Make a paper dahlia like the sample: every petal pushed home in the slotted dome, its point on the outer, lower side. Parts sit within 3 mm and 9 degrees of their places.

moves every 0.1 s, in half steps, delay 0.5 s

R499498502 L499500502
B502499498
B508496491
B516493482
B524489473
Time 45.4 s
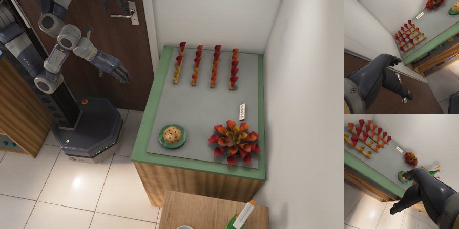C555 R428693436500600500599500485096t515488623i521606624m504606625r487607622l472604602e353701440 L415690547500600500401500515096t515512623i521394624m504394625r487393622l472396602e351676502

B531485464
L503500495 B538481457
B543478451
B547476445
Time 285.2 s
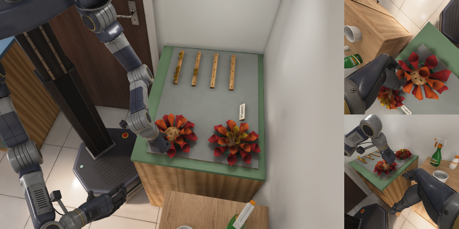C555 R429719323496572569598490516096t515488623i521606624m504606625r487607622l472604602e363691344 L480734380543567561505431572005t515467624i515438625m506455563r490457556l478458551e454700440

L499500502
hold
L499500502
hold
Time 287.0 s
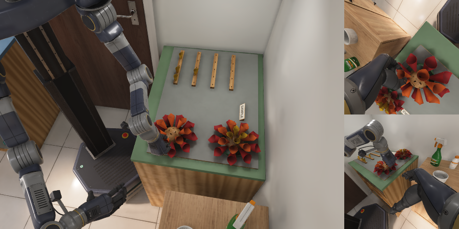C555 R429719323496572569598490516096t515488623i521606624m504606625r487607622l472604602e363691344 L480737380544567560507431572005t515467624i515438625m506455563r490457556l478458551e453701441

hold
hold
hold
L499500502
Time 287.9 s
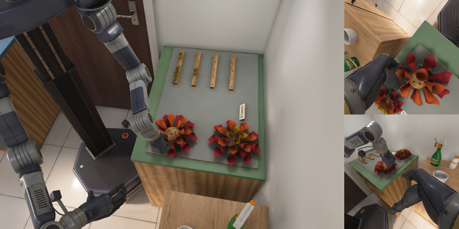C555 R429719323496572569598490516096t515488623i521606624m504606625r487607622l472604602e363691344 L480738382544568558508432573005t515467624i515438625m506455563r490457556l478458551e452702444

L503506510
L502506508
L500504506
L500502506
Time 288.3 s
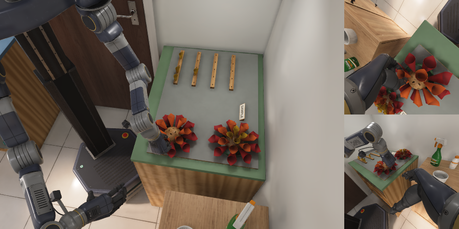C555 R429719323496572569598490516096t515488623i521606624m504606625r487607622l472604602e363691344 L480739382544568558508432573005t515467624i515438625m506455563r490457556l478458551e451702444

hold
hold
hold
hold
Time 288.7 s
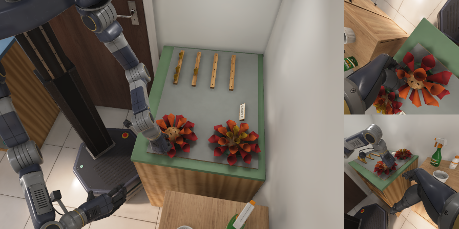C555 R429719323496572569598490516096t515488623i521606624m504606625r487607622l472604602e363691344 L481741384544568558508432573005t515467624i515438625m506455563r490457556l478458551e450703445

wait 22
Lt501493499i501509497
hold
hold
hold
hold
hold
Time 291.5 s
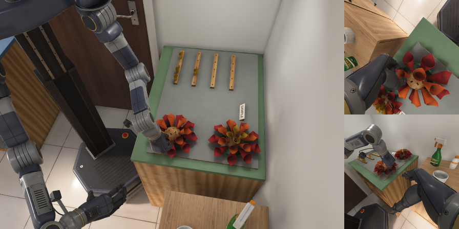C555 R429719323496572569598490516096t515488623i521606624m504606625r487607622l472604602e363691344 L481741384544568558508432573005t515467624i515438625m506455563r490457556l478458551e450703446

hold
hold
hold
hold
Lt502492498i501507498
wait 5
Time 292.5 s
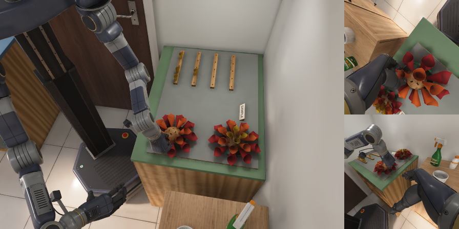C555 R429719323496572569598490516096t515488623i521606624m504606625r487607622l472604602e363691344 L481741384544568558508432573005t515468625i515439625m506455563r490457556l478458551e450703446

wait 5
Lt500496499i500504499
Lt500501500i500499500
Lt500502500i500498500
Lt500503500i500497500
Lt500504500i500497500
Lt500509500i500492500m500500502r500501502l500501502
Lt500509500m500503504r500503504l500501503
Lt500506500i500494500m500502508r500502506l501502505
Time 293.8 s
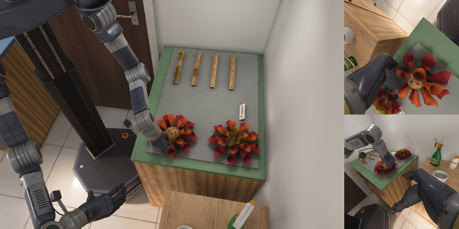C555 R429719323496572569598490516096t515488623i521606624m504606625r487607622l472604602e363691344 L481741384544568558508432573007t515469625i515437625m506455563r490457556l478458551e450703446

Lm500501507r500501504l500501503
Lm500499506l501502504
L493494498r500500502
L483488490m500499502r500500502l501501503
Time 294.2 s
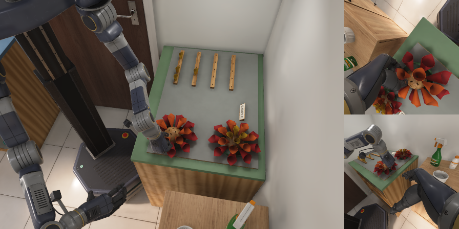C555 R429719323496572569598490516096t515488623i521606624m504606625r487607622l472604602e363691344 L481741384544568558508432573019t515477625i515430625m506456565r490459558l478459553e450703446

L476482486r500500502
L471478485r500500502
L476474494498498501500r500500502l500500501
L484468510496498499500
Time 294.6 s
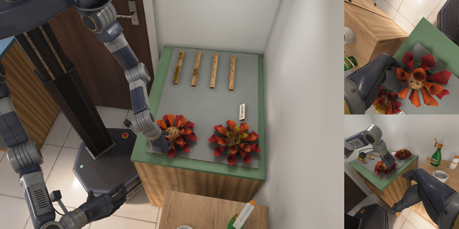C555 R429719323496572569598490516096t515488623i521606624m504606625r487607622l472604602e363691344 L481741384544568558508432573022t515479625i515427625m506457573r490460562l478461557e450703446

L495464535489498499500
L506462561479496497500
L516466583472494497500
L524470597472494497500
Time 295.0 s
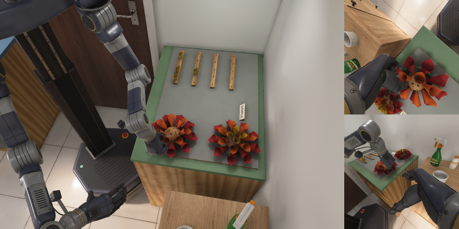C555 R429719323496572570598490516096t515488623i521606624m504606625r487607622l472604602e363691344 L475736381544569558508433574022t515479625i515427625m506456574r490460565l479461559e451702443

L529478604474494496500
L534486605476494496500
L534492605480496495500
L534498605484498494500
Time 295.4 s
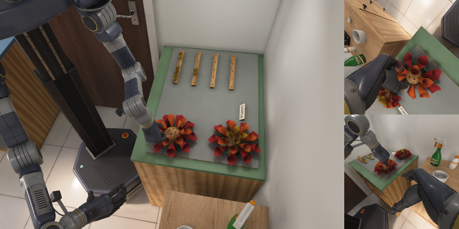C555 R429719323496572570598490516096t515488623i521606624m504606625r487607622l472604602e363691344 L476729392543576548505444583022t515479625i515427625m506456574r490460566l479461560e439707454

L536502604484498496500
L538506604484500496500
L538510604484500496500e495498464
L538512604485500498500e519504470
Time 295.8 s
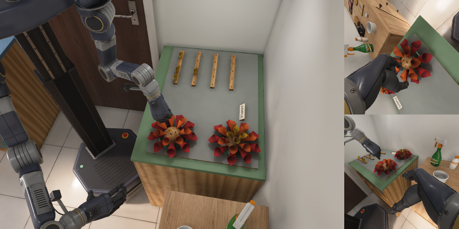C555 R429719323496572570598490516096t515488623i521606624m504606625r487607622l472604602e363691344 L483726412543583536500460591022t515479625i515427625m506456574r490460566l479461560e417708461

L537514602487500497500e541510483
L535516602487500497500
L535520602487500497500
L537522602487502497500
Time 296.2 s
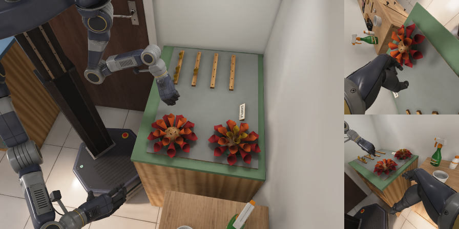C555 R429719323496572569598490516096t515488623i521606624m504606625r487607622l472604602e364691343 L491726434546585526498472596022t515479625i515427625m506456574r490460566l479461560e402705456

L535524600485502498500
L533526601485502498500
L531526593487502499500
L528526582489502499500
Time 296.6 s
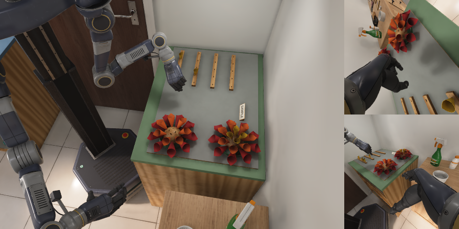C555 R429719323496572569598490516096t515488623i521606624m504606625r487607622l472604602e364691343 L499730457547587517497482598022t515479625i515427625m506456574r490460566l479461560e410707452

L522524569491500498500
L516520554496500499500
L512516536
L510514522
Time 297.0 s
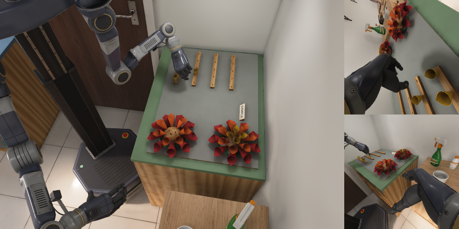C555 R429719323496572569598490516096t515488623i521606624m504606625r487607622l472604602e364691343 L507736478549587506499494600022t515479625i515427625m506456574r490460566l479461560e426709457

L513518511
L518522504
L516522500
L513516501
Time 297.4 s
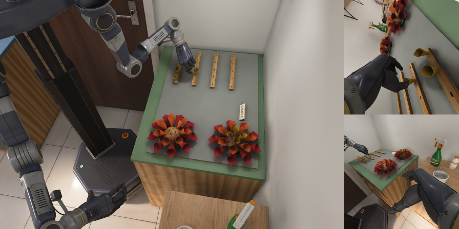C555 R430719323496572569598490516096t515488623i521606624m504606625r487607622l472604602e364691343 L512741492550587500500500600022t515479625i515427625m506456574r490460566l479461560e438707465

L508510500
L504506501
hold
L498500501
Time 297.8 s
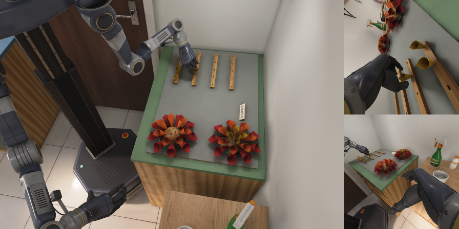C555 R430719323496572569598490516096t515488623i521606624m504606625r487607622l472604602e364691343 L515745494550587501500500600022t515479625i515427625m506456574r490460566l479461560e441706467

hold
hold
hold
hold
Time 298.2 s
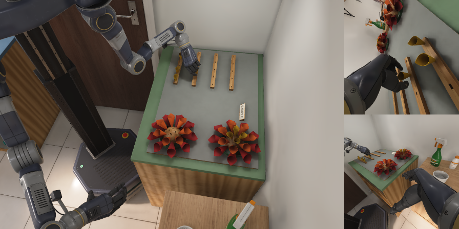C555 R430719323496572569598490516096t515488623i521606624m504606625r487607622l472604602e364691343 L518748494550587501499499600022t515479625i515427625m506456574r490460566l479461560e442706468

hold
L496498499
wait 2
Lt500498500
L501500502t500494500i499504500
hold
Lt500494500i500504500
Lt500495500i500505500
Lt500495500i500505500
Lt500495500i500505500
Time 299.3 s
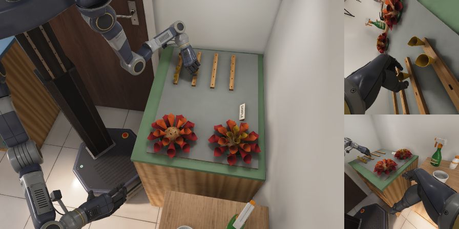C555 R430719323496572569598490516096t515488623i521606624m504606625r487607622l472604602e364691343 L517748494550587501499499600022t515479625i515427625m506456574r490460566l479461560e442706468

Lt500495500i501505500
L498496501t500497499i500503499
L498486501t501493498i501507498m500500498r500500498l500499498
L498474501t501491497i501509497m500500497r500500497l501500497
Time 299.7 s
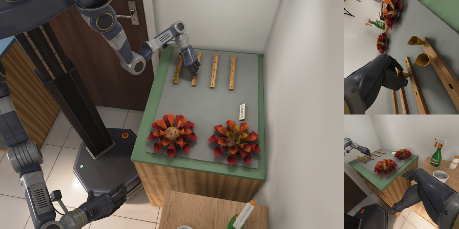C555 R430719323496572569598490516096t515488623i521606624m504606625r487607622l472604602e364691343 L518748494550587501499499600013t515472625i515432625m507456574r490460566l479461560e442706468

L500470500m500500497l501500497
L497472497498498501500t501491497i502509498m500500497r500500497l501499497
L493470483498492501500i501509498m500500497r500500497l501500497
L490466470498486501500m500500497l500500498
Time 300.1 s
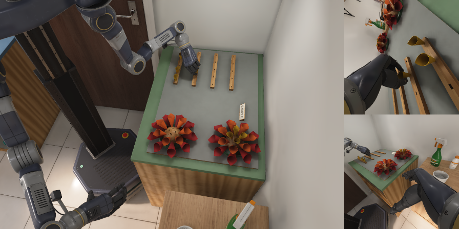C555 R430719323496572569598490516096t515488623i521606624m504606625r487607622l472604602e364691343 L518748494550587501499499600008t515469625i515435626m507456574r490460566l479461560e442706468

L484460455498478501500m500500497r500500497l500500498
L480452439498472501500
L476448426496468501500i501507498m500500497r500499497l500499498
L474446418497464503500
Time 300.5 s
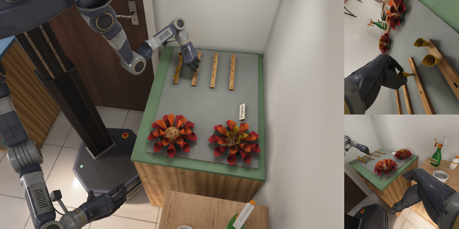C555 R430719323496572569598490516096t515488623i521606624m504606625r487607622l472604602e364691343 L518742494550587501499500600006t515467624i515436625m507456570r490460563l479461556e443706468

L475450412495464503500m500500497l500499498
L474454410494466502500m500499498r500499499
L474460408495466503500
L473464404493466504500
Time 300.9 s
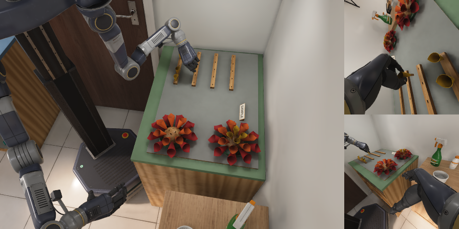C555 R430719323496572569598490516096t515488623i521606624m504606625r487607622l472604602e364691343 L515733484548587508483501599005t515467624i515437625m507456567r490460559l479460554e434708461

L474470401493466506500r499499499l500499499e444488500
L473478404491464506500e459490509
L474486408491464506500e476494519
L474494410491464506500
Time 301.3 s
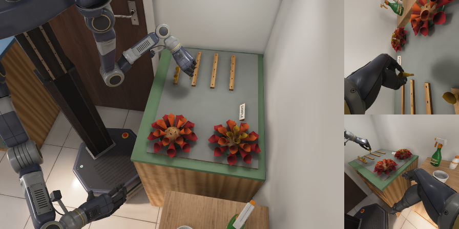C555 R429719323496572569598490516096t515488623i521606624m504606625r487607622l472604602e364691343 L509723465543589517457503590004t515466624i515438625m507456564r490459557l478459552e416708454

L476502417492464508500
L478510425490464511500
L480518433491464513500
L482524439493464512500
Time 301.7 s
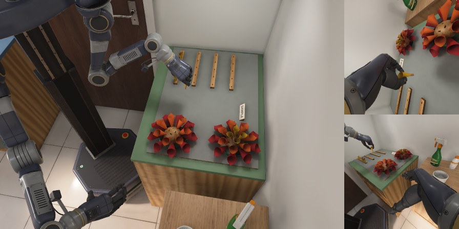C555 R429719323496572569598490516096t515488623i521606624m504606625r487607622l472604602e364691343 L503716444534591523435505576004t515466624i515438625m507455563r490458556l478458551e404706454

L482526449493466512500
L485528458493468512500
L487530468492470510500
L489532472494474510500
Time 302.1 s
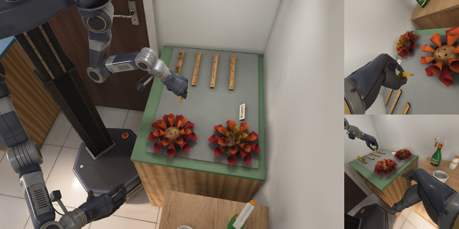C555 R429719323496572569598490516096t515488623i521606624m504606625r487607622l472604602e364691343 L497717422519595524415503553004t515466623i515438625m507455563r490458556l478458551e409707460

L488532478496480507500
L492530484495486505500
L493524489
L497516495
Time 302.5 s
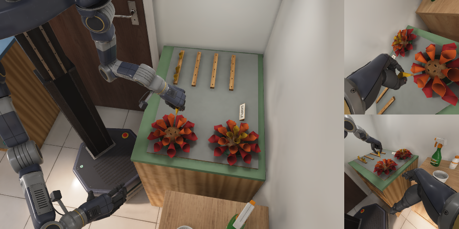C555 R429719323496572569598490516096t515488623i521606624m504606625r487607622l472604602e364691343 L493723412506597523406498533004t515466623i515438625m507455563r490458556l478458551e419708461

L498510499500500500500
L498504501
L498502501
hold
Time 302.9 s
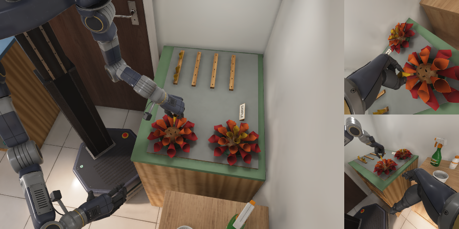C555 R429719323496572569598490516096t515488623i521606624m504606625r487607622l472604602e363691344 L491730406497598520402493518003t516465623i515438625m507455563r490458556l478458551e424709460

hold
hold
hold
hold
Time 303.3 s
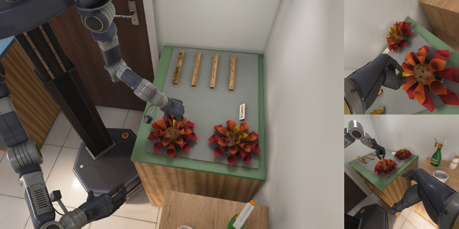C555 R429719323496572569598490516096t515488623i521606624m504606625r487607622l472604602e363691344 L490732405497598520402493517003t516465623i515438625m507455563r490458556l478458551e424709460

hold
hold
L501500504
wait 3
L496502501501498498500
L496504499501496498500
L496504499501494496500
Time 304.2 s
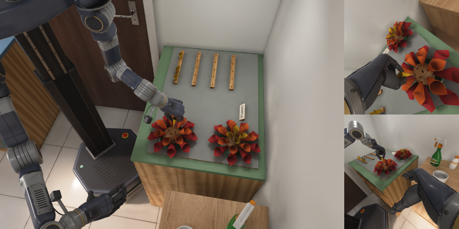C555 R429719323496572569598490516096t515488623i521606624m504606625r487607622l472604602e363691344 L491733406497598520402493517003t516465623i515438625m507455563r490458556l478458551e424709461

L496504499501494496500
L496504499
L498504499
L500504500
L500504500
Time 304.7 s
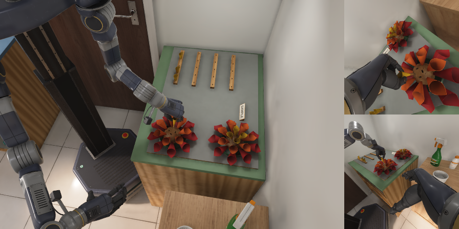C555 R429719323496572569598490516096t515488623i521606624m504606625r487607622l472604602e363691344 L490733405497598520401494516003t516465623i515438625m507455563r490458556l478458551e424709461

hold
L499500502
hold
hold
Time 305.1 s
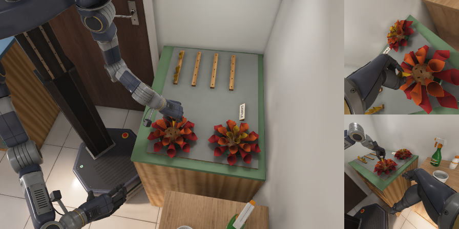C555 R429719323496572569598490516096t515488623i521606624m504606625r487607622l472604602e363691344 L490734405499598521401496513003t516465623i515438625m507455563r490458556l478458551e423709461

Lt500495499i501507498r500499500
hold
L498500501502500499500
L498502501
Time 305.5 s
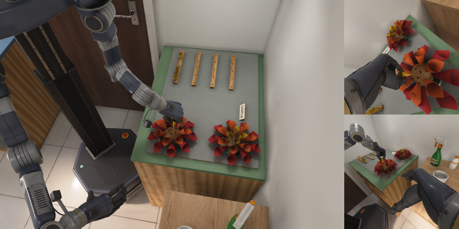C555 R429719323496572569598490516096t515488623i521606624m504606625r487607622l472604602e363691344 L490735405499598521401496513003t516465623i515438625m507455563r490458556l478458551e423709461

L498506501
L498508499500498500500
L498508499
L498508499
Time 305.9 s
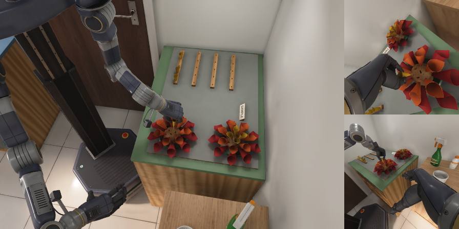C555 R429719323496572569598490516096t515488623i521606624m504606625r487607622l472604602e363691344 L490735405499598521401496513004t515466624i516439624m507455563r490457556l478458550e424709461

L497510497
L498508499
L498504501
hold
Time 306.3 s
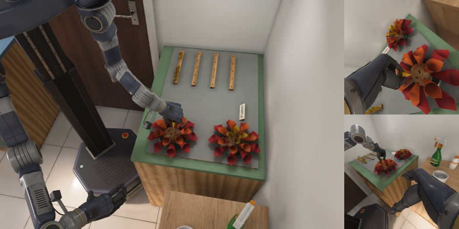C555 R429719323496572569598490516096t515488623i521606624m504606625r487607622l472604602e363691344 L490737404499598522401496512004t515466624i516439624m507455563r490457556l478458550e424709461

hold
L498502501t501491498i501509498
Lt501490497
L498502501i502510497
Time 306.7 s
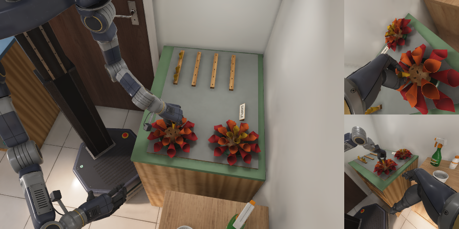C555 R429719323496572569598490516096t515488623i521606624m504606625r487607622l472604602e363691344 L489738403498598522401496512004t515466624i516439624m507455563r490457556l478458550e424709461

L498504501
Lt502490497
hold
hold
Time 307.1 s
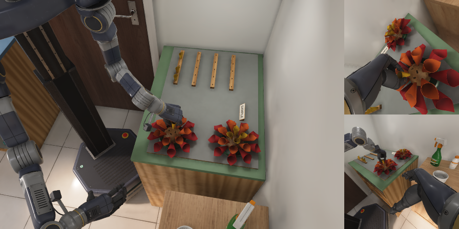C555 R429719323496572569598490516096t515488623i521606624m504606625r487607622l472604602e363691344 L489739403499598522401496512005t515467624i515438625m507455563r490457556l478458550e424709461

Lt501495499i501506499
Lt499500500i500501500
Lt500501500i500499500
Lt500503500i500497500
Lt500504500i500496500
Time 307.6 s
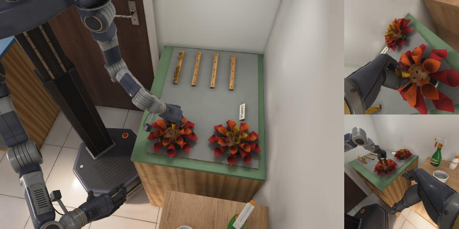C555 R429719323496572569598490516096t515488623i521606624m504606625r487607622l472604602e364691343 L489739403499598522401496512006t515467624i516437625m507455563r490457556l478458550e424708461

Lt500507500i500494500m500501503r500501502l500501501
Lt500506500i499496500m500501506r500500504l501502505
Lr500501503l500501504
Lm499500506r500502506l501502504
Lm499500502r500502505l501501504
